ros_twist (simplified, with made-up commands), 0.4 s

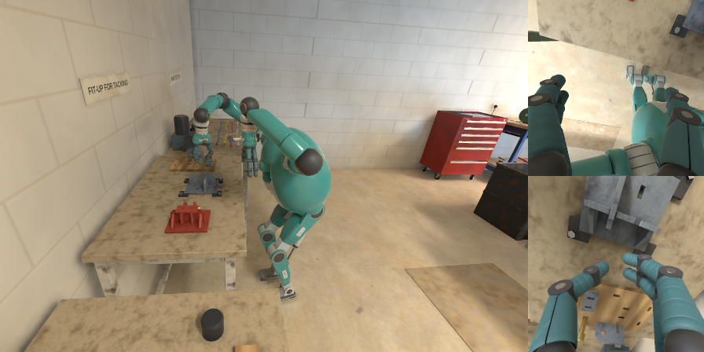R 490 -43 123, 4 0 -100, 99 17 4, 18, tips 0 -18 145, 12 17 147, -12 17 147. L 335 307 224, 0 0 -100, 0 -100 0, 126, tips 0 75 145, 12 -74 147, -12 -74 147. Base. Camera 577 1198 619, -30 -85 -43, -95 31 5

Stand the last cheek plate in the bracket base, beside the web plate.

right_twist: {linear: {x: 0.007, y: -0.187, z: -0.002}, angular: {x: -0.01, y: 0.02, z: 0.71}}
right_gripper: {position: 0.018}
right_thumb: {thumb_x: 0.000, thumb_y: 0.000, thumb_z: 0.000}
right_index: {index_x: 0.000, index_y: 0.000, index_z: 0.000}
right_middle: {middle_x: 0.000, middle_y: 0.000, middle_z: 0.000}
left_twist: {linear: {x: 0.000, y: 0.000, z: 0.000}, angular: {x: 0.00, y: 0.00, z: 0.00}}
left_gripper: {position: 0.126}
left_thumb: {thumb_x: 0.000, thumb_y: 0.000, thumb_z: 0.000}
left_index: {index_x: 0.000, index_y: 0.000, index_z: 0.000}
left_middle: {middle_x: 0.000, middle_y: 0.000, middle_z: 0.000}
cmd_vel: {linear: {x: 0.000, y: 0.000}, angular: {z: 0.000}}
